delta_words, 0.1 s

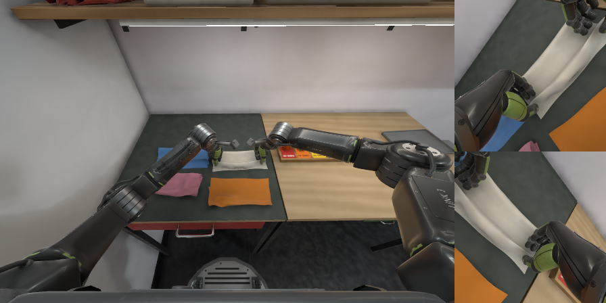R 149 569 449, 5 98 -18, -24 19 95, 16, tips 15 31 124, 21 62 125, 4 62 125, -13 61 121, -28 63 109. L -46 568 438, -5 98 -19, -23 -20 -95, 16, tips 15 -31 124, 21 -62 125, 4 -62 125, -13 -63 122, -28 -64 109. Base. Head 0 49. Camera 1414, 0 75 66, 100 0 0

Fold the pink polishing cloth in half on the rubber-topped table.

R up 1 near 1 tipaway 2 tipleft 1 open 6t500498500i500502500m500502500r500504500l500503500 L right 1 near 1 tipaway 2 tipright 1 open 6t500503500i500498500m500497500r500496500l501496500 B500500500
